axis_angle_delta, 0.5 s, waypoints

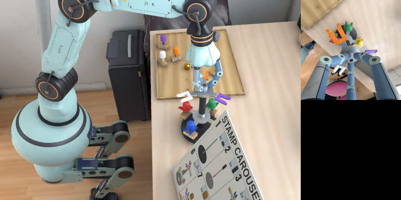R 475 -249 964, 5 -15 -99, 32 -94 15, 16, tips 0 -15 146, 14 8 147, -15 8 146. Base. Camera 252 -887 1644, 6 67 -74, 98 -17 -7

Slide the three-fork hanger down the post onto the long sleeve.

position: 0.1 0.1 -2.0; rotation: -0.22 -0.97 0.08 0.1; gripper: 0.1; thumb: 0.0 0.7 -0.4; index: -1.1 -0.6 -0.6; middle: 1.2 -0.5 -0.6
base: 0.0 0.0 0.0
